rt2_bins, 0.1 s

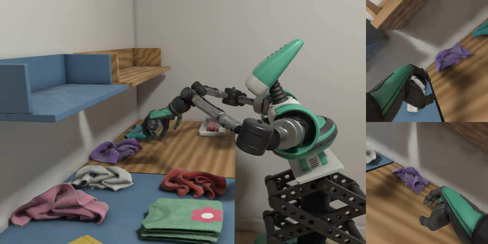R 640 -60 110, 15 21 -97, 99 2 15, 32, tips 15 23 124, 23 70 125, 6 70 125, -10 40 66, -21 39 59. L 652 216 140, 25 -2 -97, -96 8 -25, 32, tips 15 -24 124, 24 -70 125, 6 -70 126, -10 -40 66, -21 -39 59. Base. Camera 339 1505 511, 15 -96 -23, -99 -15 0

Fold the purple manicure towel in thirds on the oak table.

0 130 129 130 121 125 126 170 128 128 128 128 128 128 128 128 128 128 128 128 128 128 128 128 128 128 128 128 128 170 128 128 128 128 128 128 128 128 128 128 128 128 128 128 128 128 128 128
